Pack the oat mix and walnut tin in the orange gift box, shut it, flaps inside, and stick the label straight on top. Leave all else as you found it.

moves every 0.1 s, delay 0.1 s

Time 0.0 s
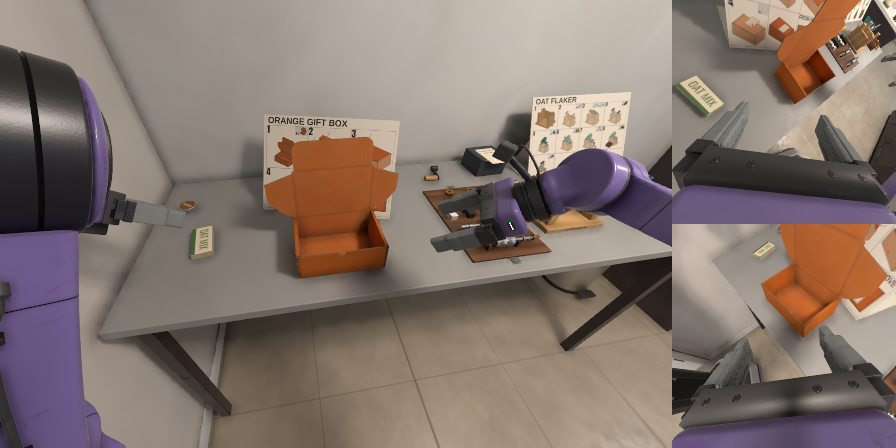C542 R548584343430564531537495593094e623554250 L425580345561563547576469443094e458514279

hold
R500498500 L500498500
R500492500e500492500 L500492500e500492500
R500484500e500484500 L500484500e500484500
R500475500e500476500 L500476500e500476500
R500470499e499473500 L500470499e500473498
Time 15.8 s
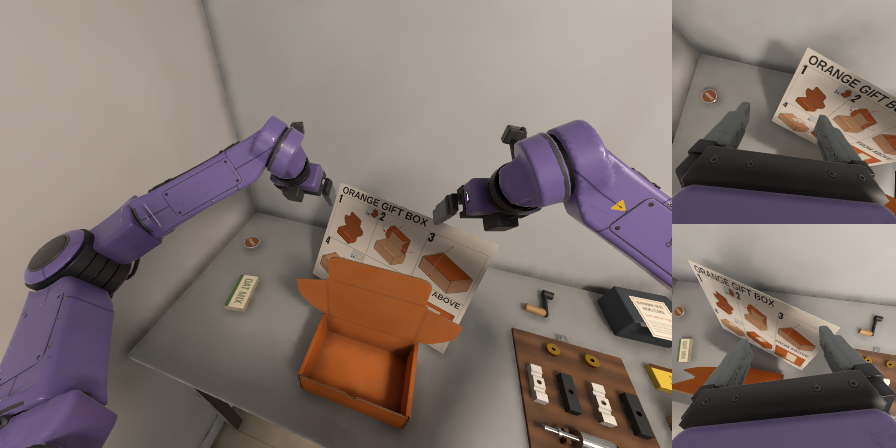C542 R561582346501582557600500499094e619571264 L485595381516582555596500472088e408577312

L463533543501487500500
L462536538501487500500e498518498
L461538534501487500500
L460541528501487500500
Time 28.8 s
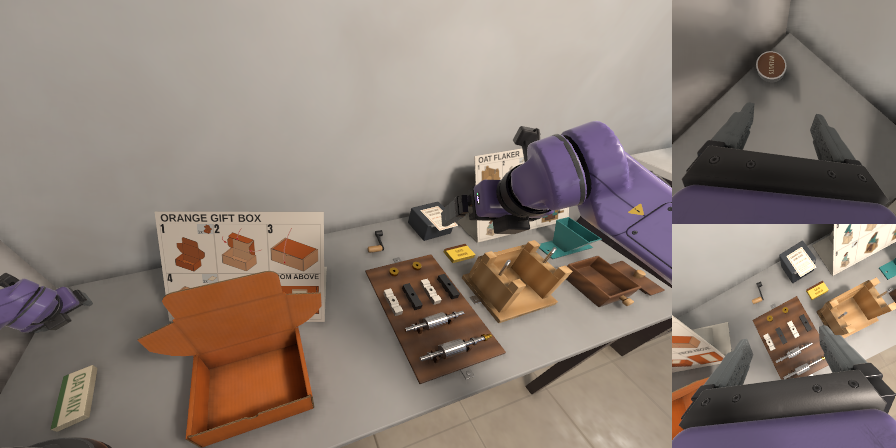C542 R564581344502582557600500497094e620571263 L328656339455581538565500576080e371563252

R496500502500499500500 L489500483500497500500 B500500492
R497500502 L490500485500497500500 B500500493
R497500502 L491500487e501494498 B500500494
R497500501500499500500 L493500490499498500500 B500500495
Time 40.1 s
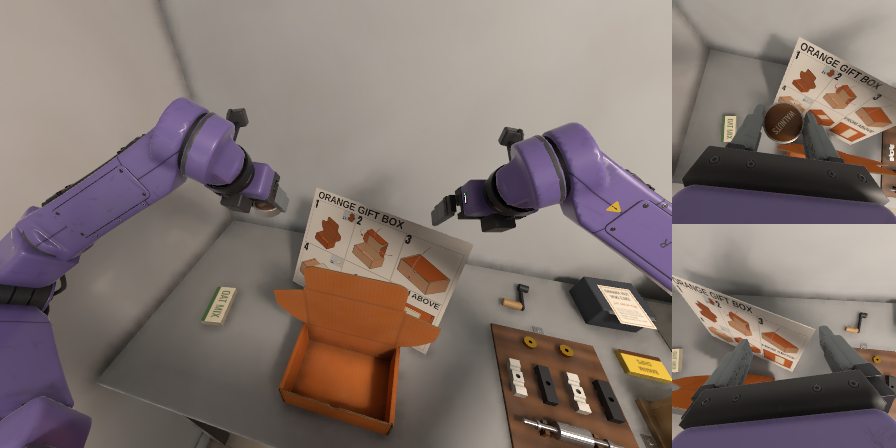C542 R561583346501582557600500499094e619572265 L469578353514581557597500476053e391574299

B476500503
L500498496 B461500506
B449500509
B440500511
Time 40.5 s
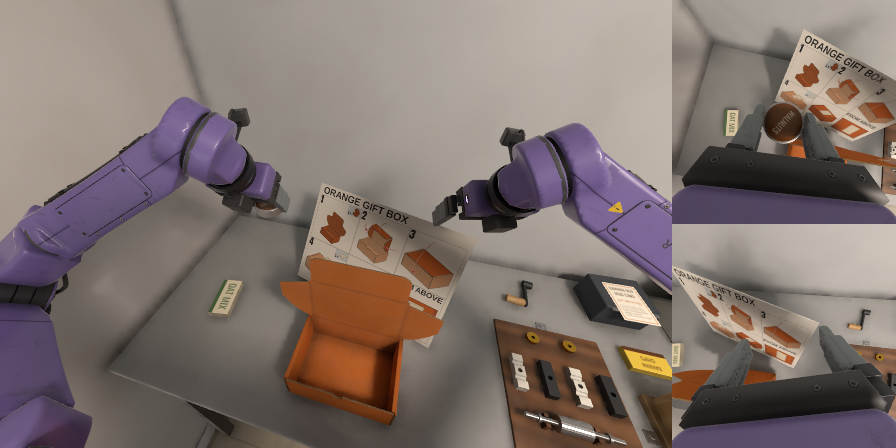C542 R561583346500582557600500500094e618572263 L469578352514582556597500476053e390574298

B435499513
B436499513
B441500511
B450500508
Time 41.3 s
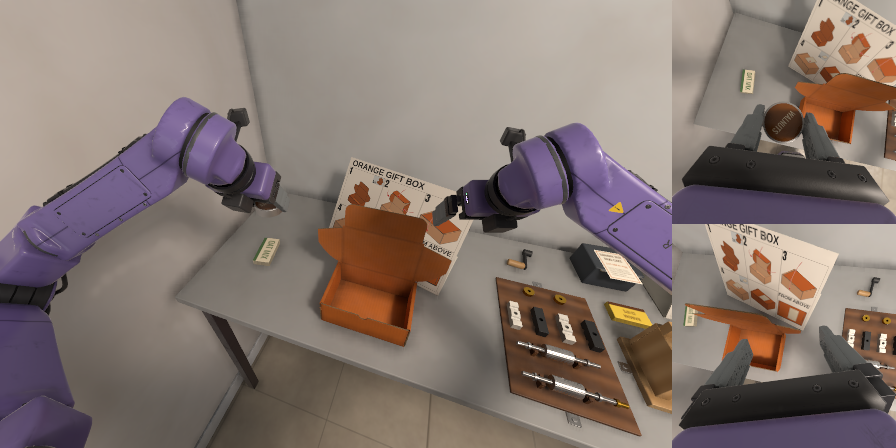C541 R561582347501582558600500499094e619572266 L469577353514581557597500476053e391574301

hold
hold
hold
hold
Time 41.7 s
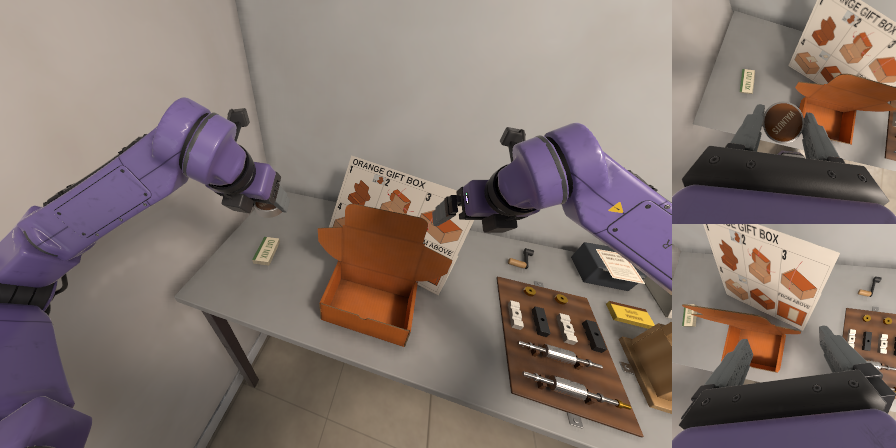C542 R561583346500582557600500499094e618572264 L469578353514581557597500476053e391574299

hold
hold
hold
hold
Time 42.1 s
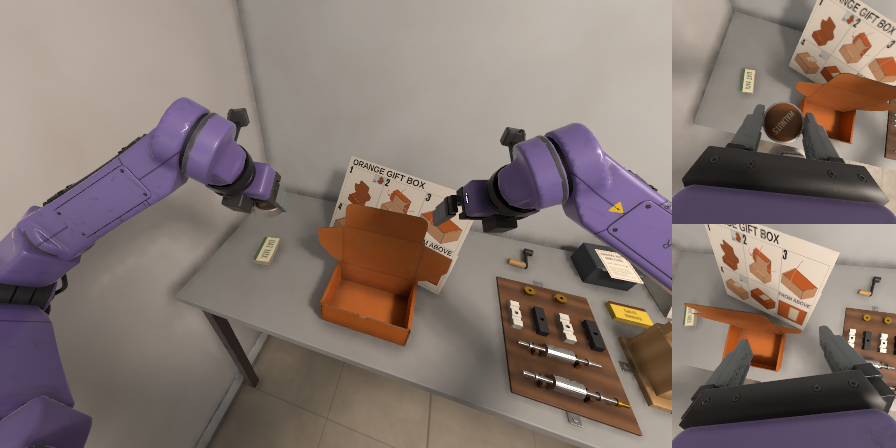C542 R561583346500582557600500499094e619572264 L469578353514581557597500476053e391574299

hold
L515514499500501500500
L531529499500502500500
L544542499500503500500
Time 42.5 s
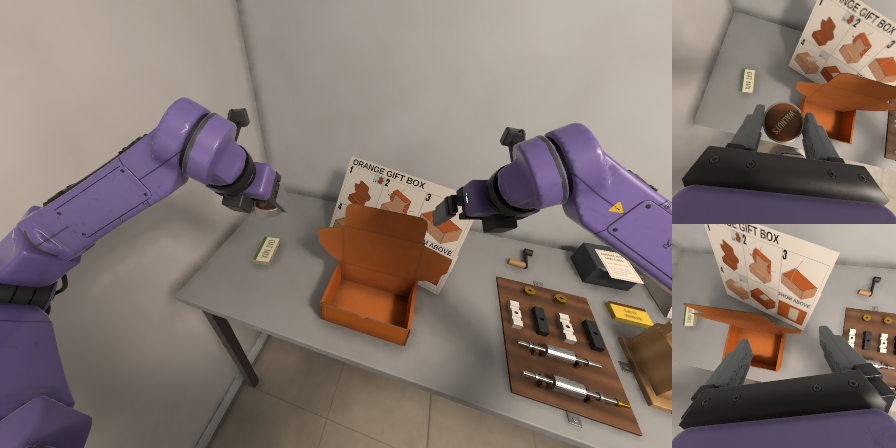C541 R561583346500582557600500499094e619572265 L470579353515581557597500475053e392574300

L546543499500503500500
L546542499500504500500
L545542498
L545542498500504499500e529522517
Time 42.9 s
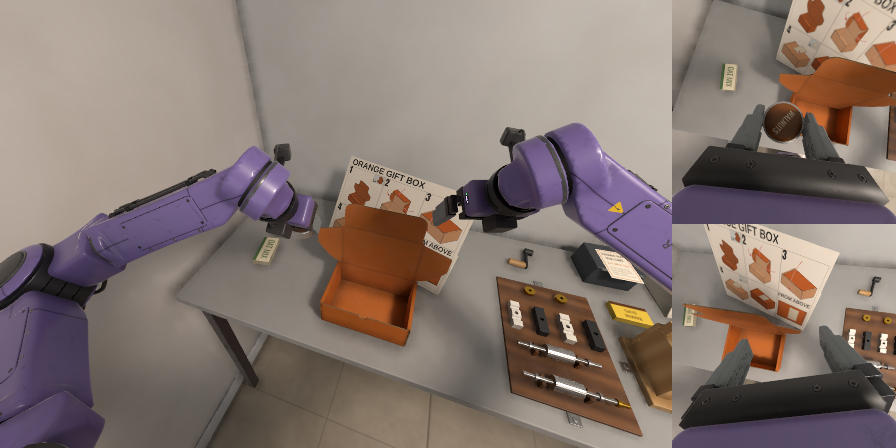C542 R561583346500582557600500499094e618572264 L485594353516581556596500472053e399579307

L545542498500503499500e532523516
L545542499501504499500e531524513
L545542499501503500500e533523512
L545542499501503500500
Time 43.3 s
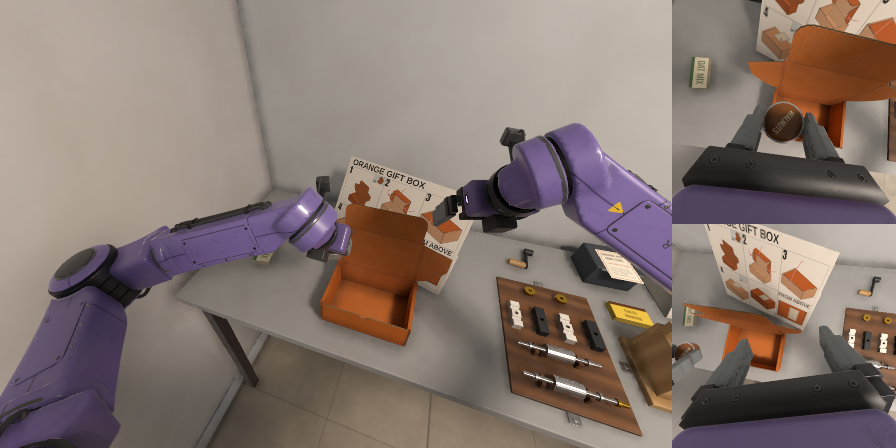C542 R561583346501582557600500499094e619572264 L502609352519581555595500468053e411587313

L545542498500503500500
L544542499500504500500
L544542499500504499500
L544542499500504499500
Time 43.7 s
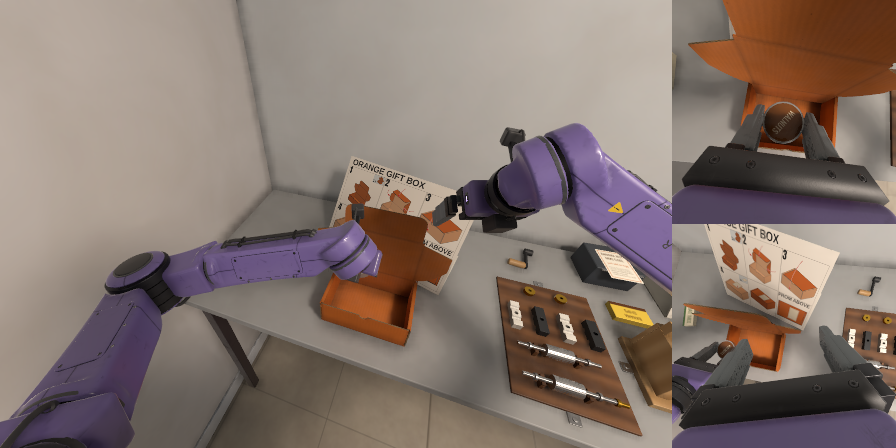C542 R561583346501582557600500499094e618572264 L518624352520581555594501465053e424594316

L542539499
L529527499501502500500
L515514499
hold
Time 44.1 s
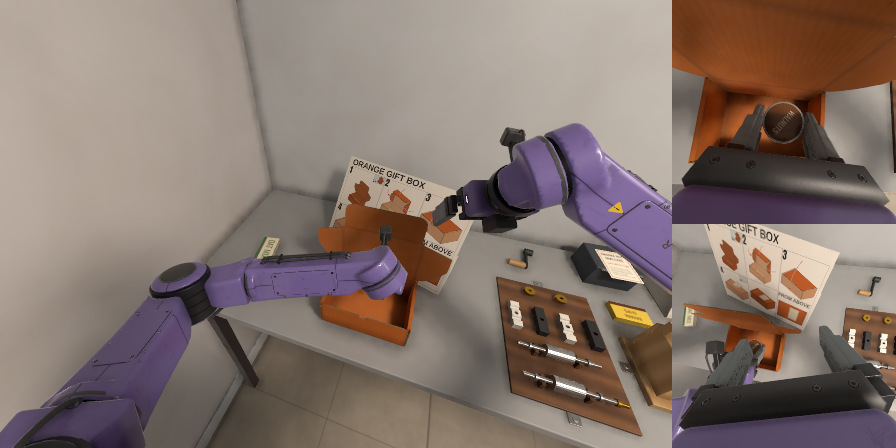C542 R561583346501582557600500499094e618572264 L532638351522581554592500461053e436601316

hold
hold
hold
hold
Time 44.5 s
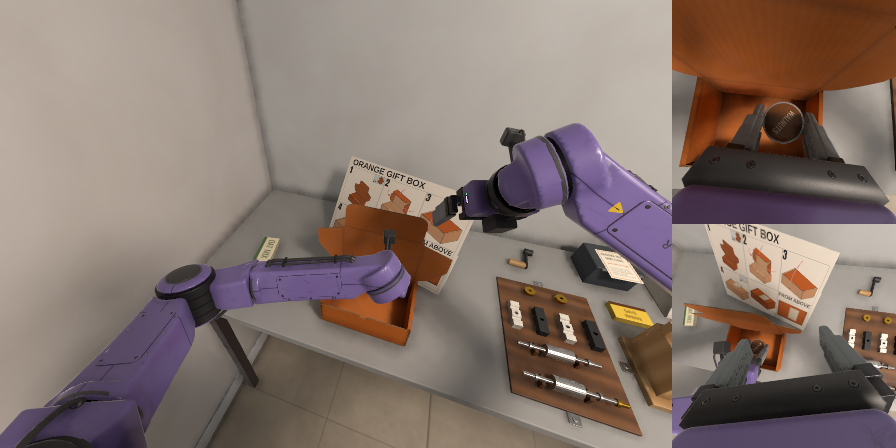C542 R561583346501582557600500499094e619572264 L533639352523581554592500461053e437601316

L501518504
L502536508
L503550511e504528489
L504548512500499499500
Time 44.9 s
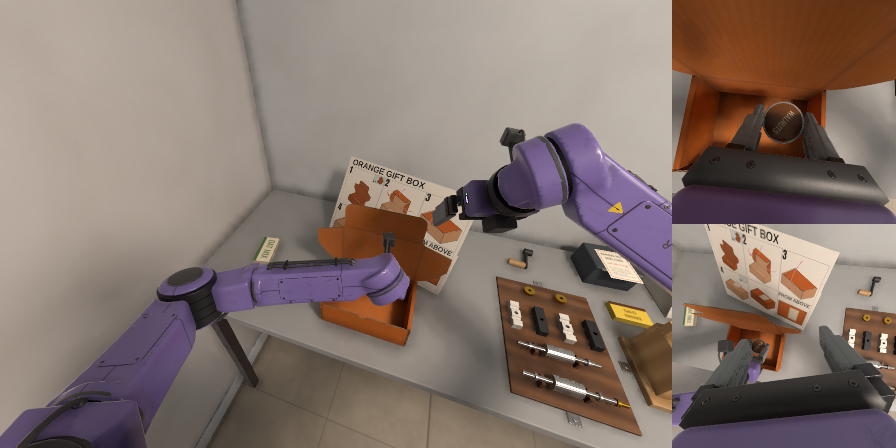C541 R561583346500582557600500499094e619572265 L534646353522581554592501461053e438606315

L504546513
L504542512
L503535508
L501527504501501500512
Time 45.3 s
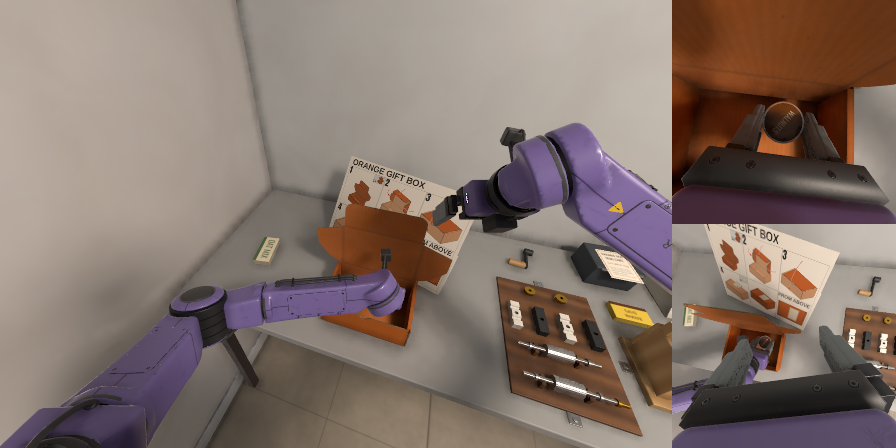C542 R561583346500582557600500499094e618572264 L535661357522581554592500462053e440612312

L500516502
hold
hold
hold
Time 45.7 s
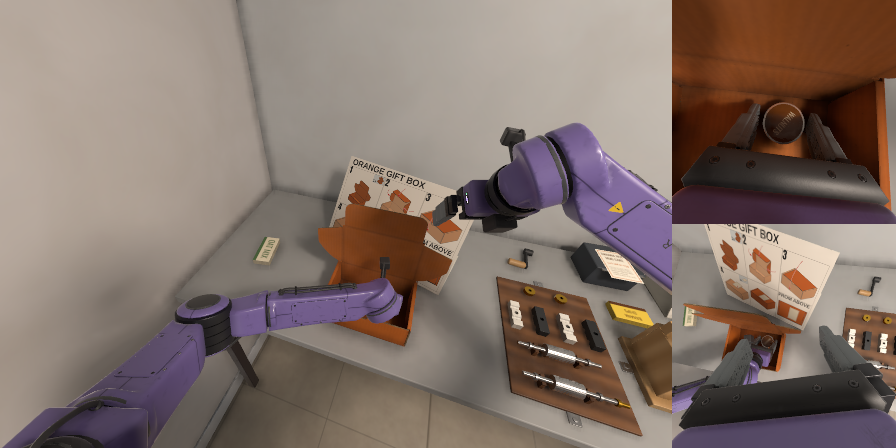C542 R561583346500582557600500499094e618572264 L535668358523581554592500461065e441615310

hold
L499483498500498500500
L498465495500496500500
L496447492500491500500
L492444489500487500500e501474513
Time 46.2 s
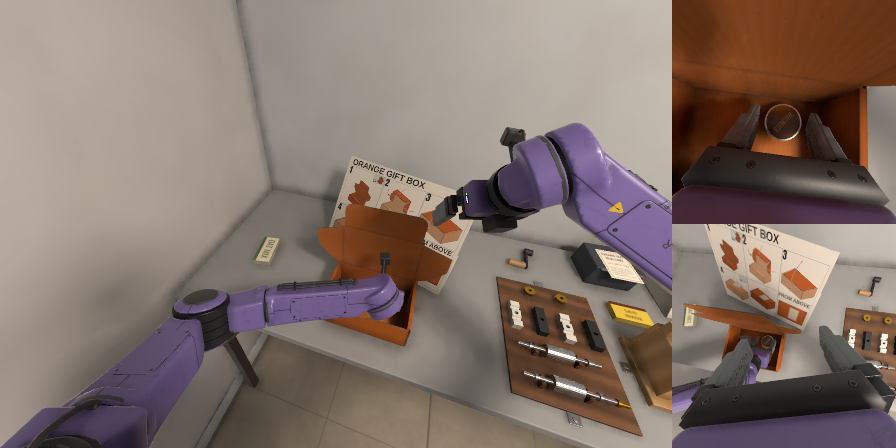C542 R561583346500582557600500499094e618572264 L535661357521581555593500464065e441613311

L483447490500486500500e495475511
L473456492499488500500
L459469497499492500500
L448480501499495500503
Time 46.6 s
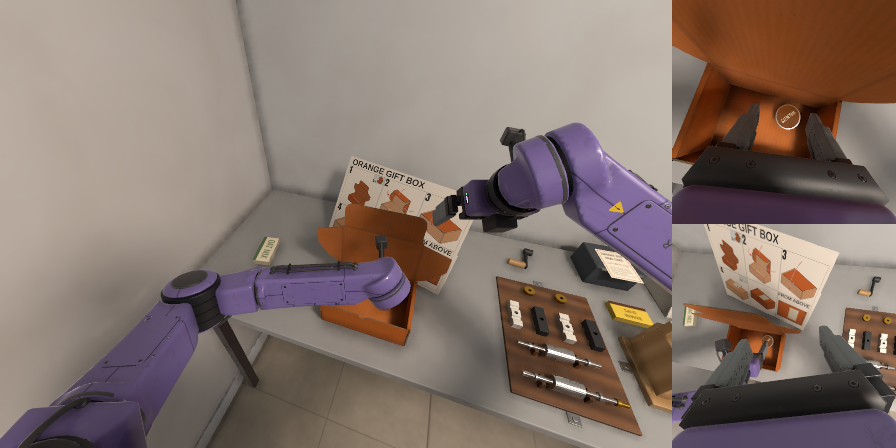C541 R561583346500582557600500499094e618572265 L528643354513581558598500478065e438604316

L440487504
L437490505
L437493506
L439494509500499501503e446495478
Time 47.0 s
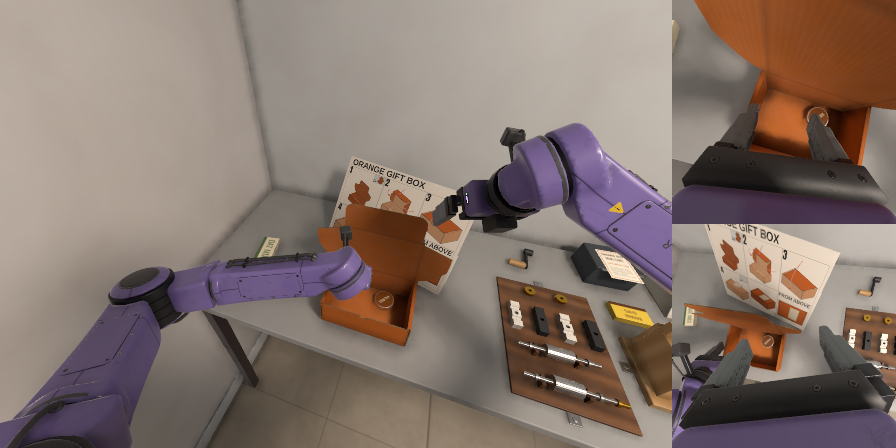C542 R561583346500582557600500500094e619572264 L508638355512581558598499481068e421600314

L441498513e452496476
L444501517e455496474
L447504522e461494475
L449506526500499500503e467494476
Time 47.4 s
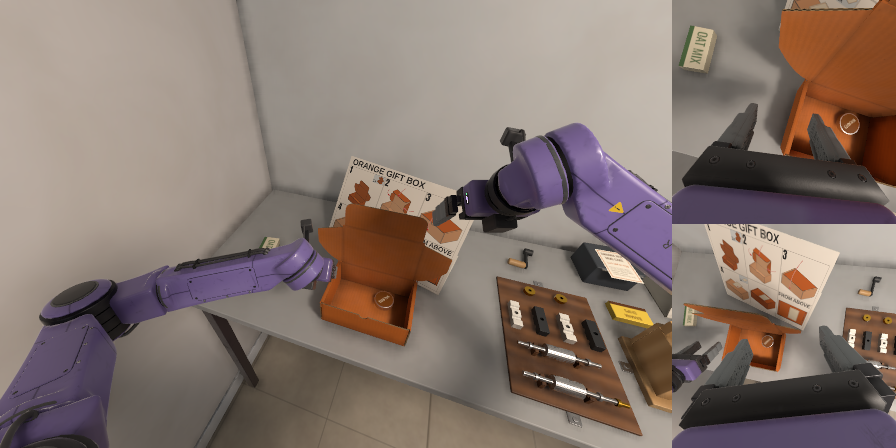C542 R561583346500582557600500500094e619572264 L487637360511581558598500482071e403598305

L452510529e474495479
L454512532e479495482
L456515536e485497486
L457517540500499500503e490499490
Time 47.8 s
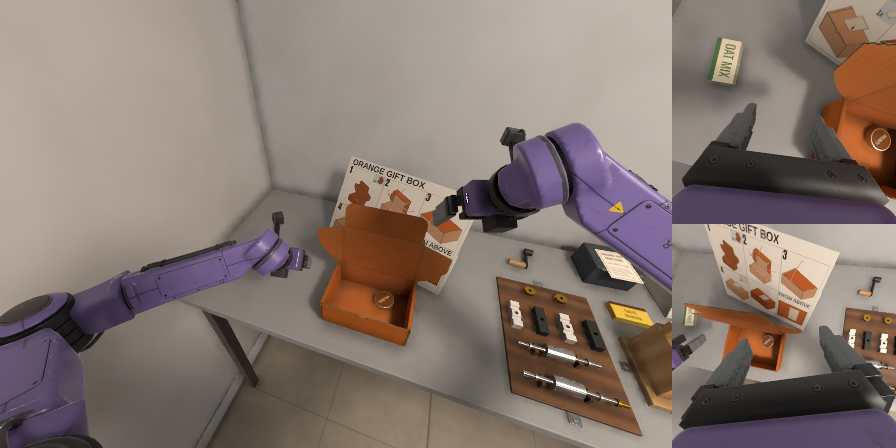C541 R561583346500582557600500499094e619572265 L470641371511581558598500482074e392596298

L459519543e496502495
L461520544e501505499
L462522545
L463522545
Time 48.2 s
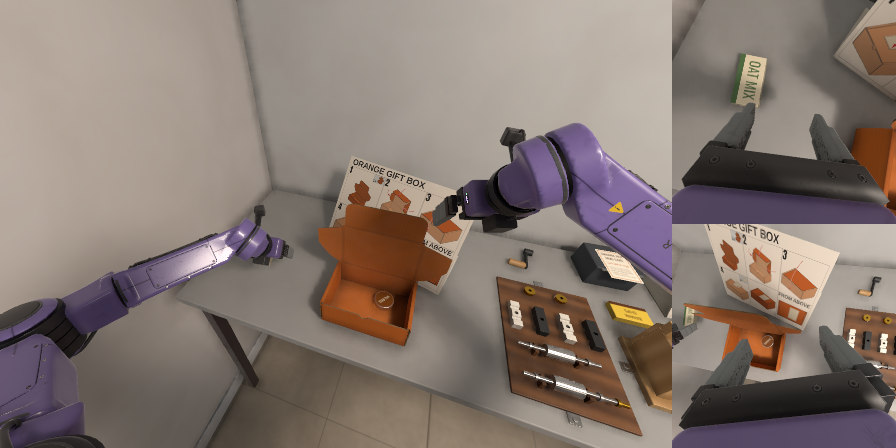C542 R561583346500582557600500499094e619572264 L454649388510581558599500483077e391597295

L462521546
L465520543501499500503
L475513530
L489507514
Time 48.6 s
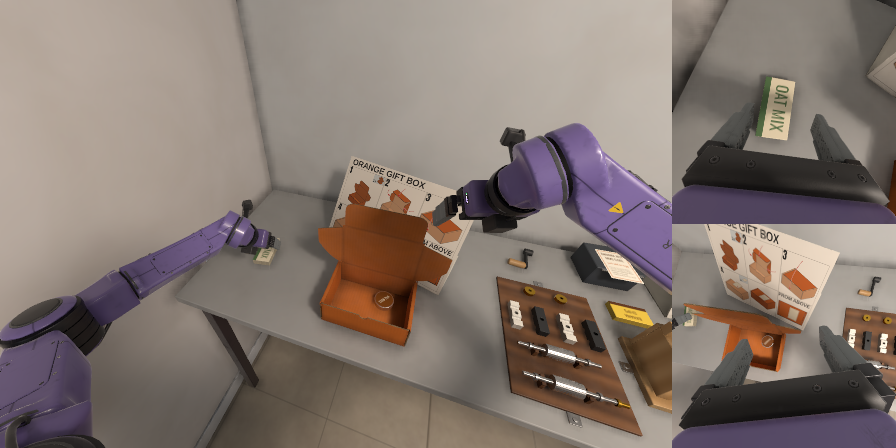C542 R561583346500582557600500499094e619572264 L442656402510581558599500484080e394599298

hold
hold
hold
L500500500
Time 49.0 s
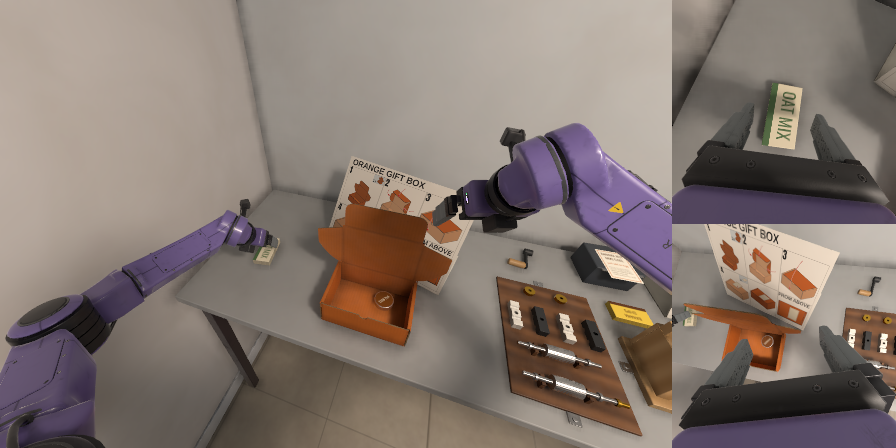C541 R561583346500582557600500499094e618572265 L440656404510581558599500484080e395600299

hold
hold
hold
L502511508
L503522516
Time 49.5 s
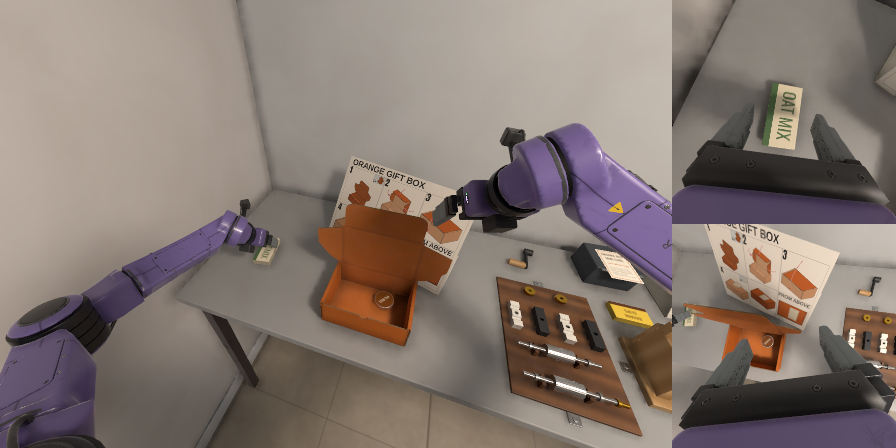C542 R561583346500582557600500499094e619572264 L440657404510581558599500484080e395600299

L504529520
L504526519
L503520514
L502515510
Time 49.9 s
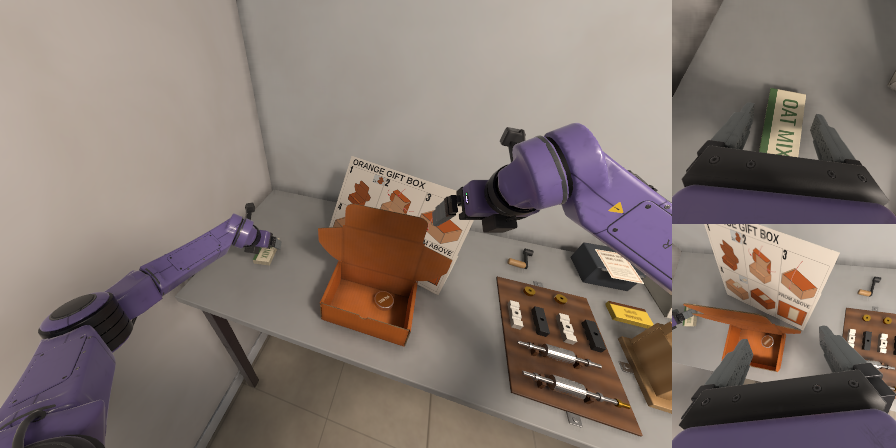C542 R561583346501582557600500499094e618572264 L442666410510581558599500484080e404604303

L501508506
Le505505501
hold
L500500500500500500460
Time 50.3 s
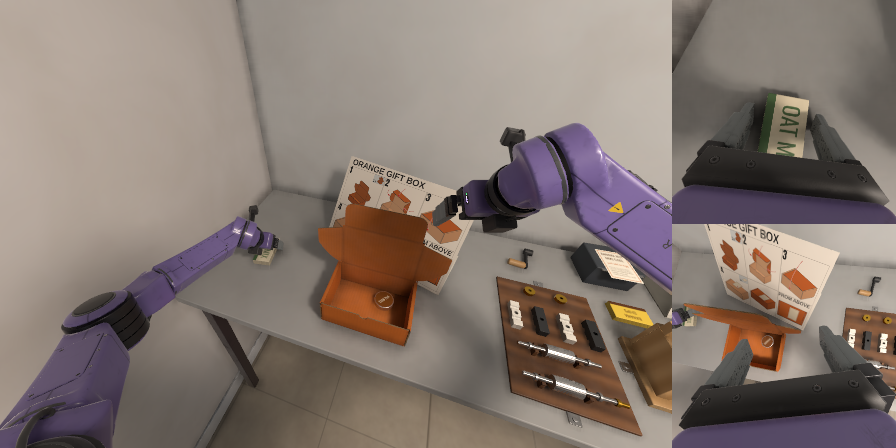C542 R561583346500582557600500499094e619572265 L442669413510581558599500484080e406606305

L500500499500500500460
L500500499500500500460
L500500500500500500460
L500500500500500500490
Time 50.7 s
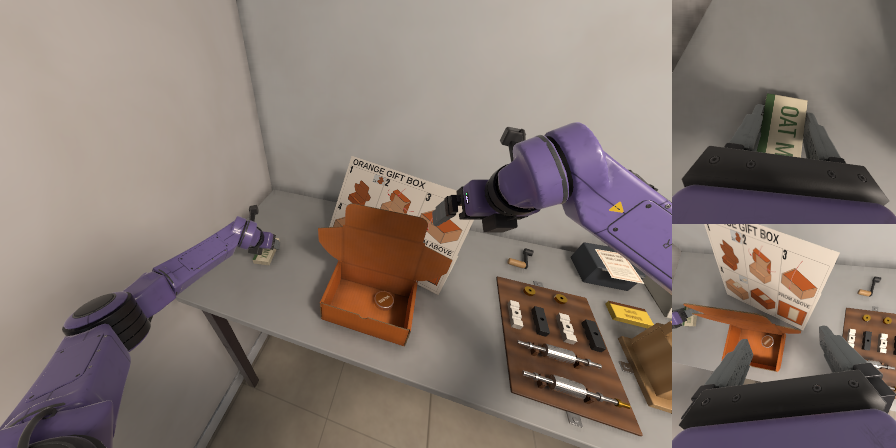C542 R561583346500582557600500499094e618572265 L442669413510581558599500484054e406606305

L500500500500500500490
L500500500500500500490
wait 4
R501507503502492501494 L499482495
R502514506503485502488 L498465490
R504520508504479503500 L500452483
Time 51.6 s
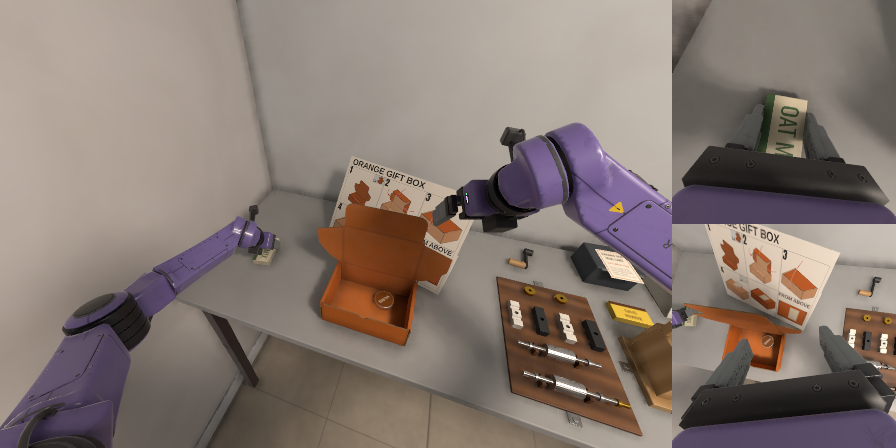C542 R561583346499582557600500501093e619572264 L442668412510581558599500484054e406606304

R504520507505478504495 L505453478
R504520507505478504500 L513458471500501500500
R503520507505478504494 L520464465499502500500
R503520507505478504500 L527471457499503500500e481490486
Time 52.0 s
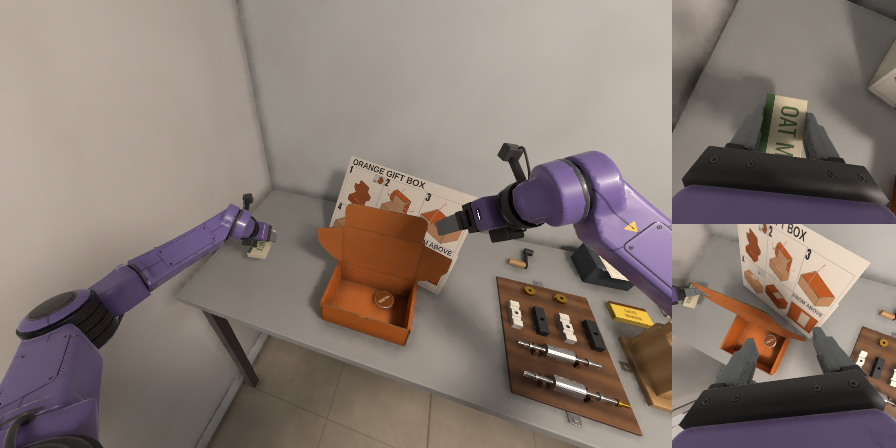C541 R562590349480578559596503528077e623581259 L443652405510580559599500484054e396599301

R504520507505478504494 L531475453499503500500
R504520506505478504500 L534477450499503500500
R504520506505478503494 L535477451500503500500
R504520506505478503500 L537479452500504500500
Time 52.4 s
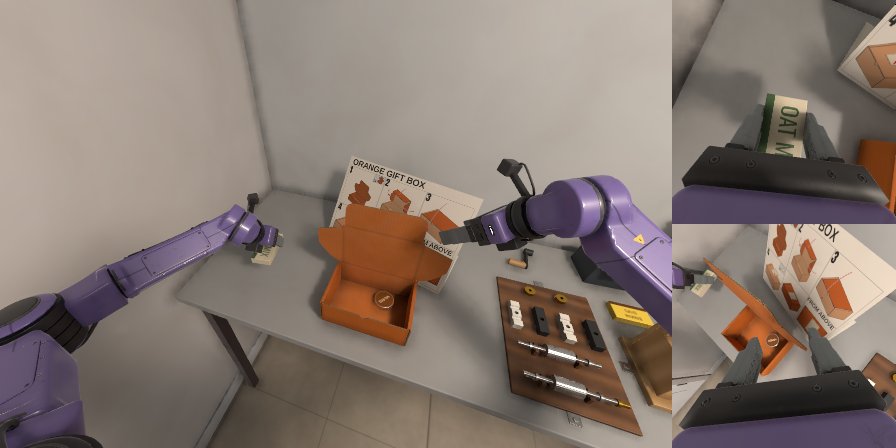C542 R563597352461574555585505553065e625588254 L453642389511581558598500481054e390595296

R504520506505478503495 L538481455
R504520506505478504500 L541484458499503500500
R504520505505478504494e493514506 L543487462499503500500e511503511
R504520505505478504500 L546491467499504500500e518506516
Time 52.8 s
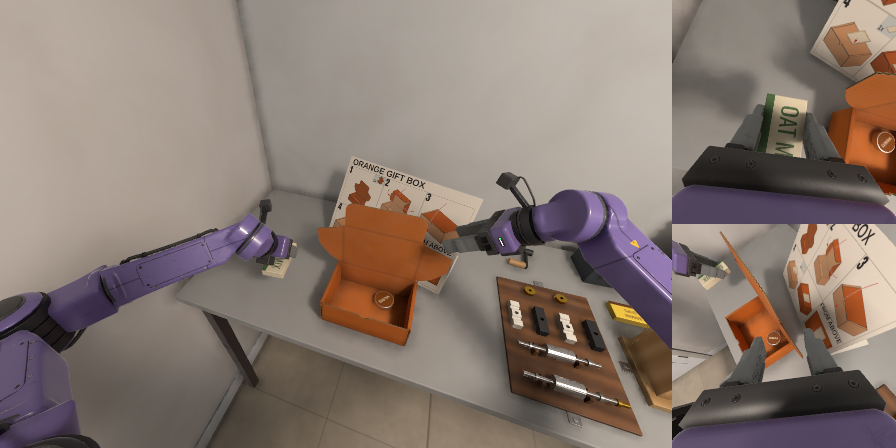C541 R565606354442568545564504577048e624593254 L468634371514581558597500477054e390593296

R504520505505478503494 L549495472e524509520
R505521505505478503500 L553499479500503500500e532509525
R505519504504479503500 L556503484500503500500e539511527
R504513503503486502500 L559508490500504500500
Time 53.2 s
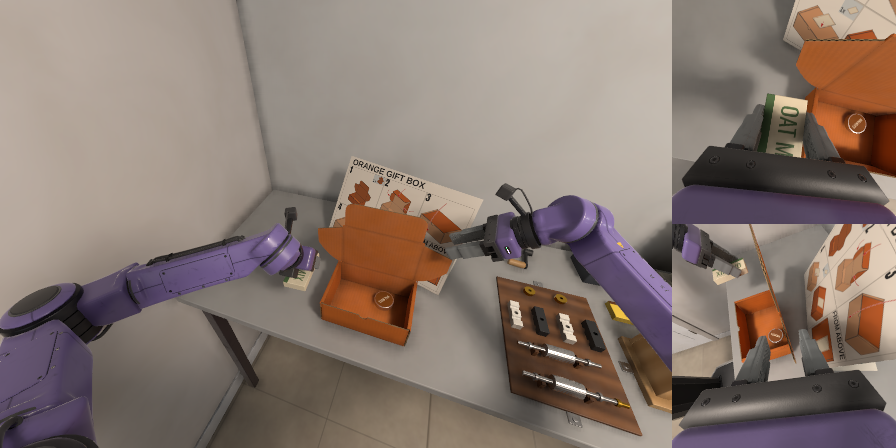C541 R566612356430564533544502590042e621596258 L483633363516581557596500474054e397595302

R501506501502493501500 L561511493
R500501500 L562512495500503500500
L559511495501503499500
L541508497
